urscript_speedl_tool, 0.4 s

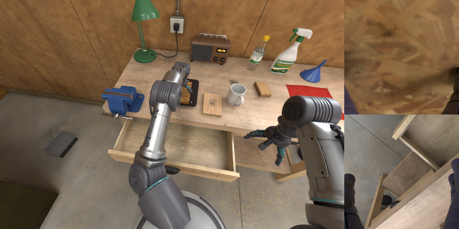R 255 389 160, 0 100 0, -57 0 82, 83, tips 0 -50 96, 8 49 97, -8 49 97. L 48 551 548, 4 97 25, 98 0 -18, 83, tips 0 54 94, 8 -54 94, -8 -55 93. Camera 1506, 0 81 58, 100 0 0

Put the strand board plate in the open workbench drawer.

speedl(in_tool([0.000, 0.000, 0.000, 0.00, 0.00, 0.00]), a=5) # right
rq_move(0) # right
set_thumb([0.000, 0.000, 0.000]) # right
set_index([0.000, 0.000, 0.000]) # right
set_middle([0.000, 0.000, 0.000]) # right
speedl(in_tool([-0.185, 0.088, -0.048, 0.00, 0.00, 0.00]), a=5) # left
rq_move(3) # left
set_thumb([0.000, 0.000, 0.000]) # left
set_index([0.000, 0.000, 0.000]) # left
set_middle([0.000, 0.000, 0.000]) # left
